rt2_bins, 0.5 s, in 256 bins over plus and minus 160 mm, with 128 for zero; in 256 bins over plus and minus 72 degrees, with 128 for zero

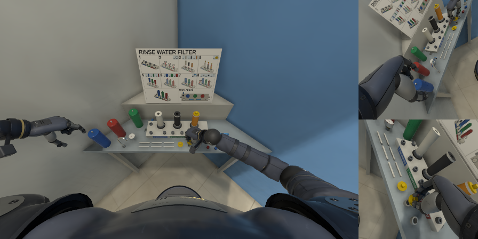R 433 -68 68, 1 0 -100, 77 64 1, 6, tips 15 36 124, 24 58 125, 6 56 126, -10 41 58, -22 41 52. L 349 444 281, 0 0 -100, -78 62 0, 43, tips 15 -8 125, 15 -86 126, 6 -44 74, -10 -40 66, -21 -39 60. Base. Head 0 55. Camera 122 0 737, 57 0 -82, 0 -100 0

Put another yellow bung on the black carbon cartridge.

0 130 130 209 128 128 128 255 128 128 128 128 128 128 128 128 128 128 128 128 128 128 128 128 128 128 128 128 128 143 128 128 128 128 128 128 128 128 128 128 128 128 128 128 128 128 128 128 128 128
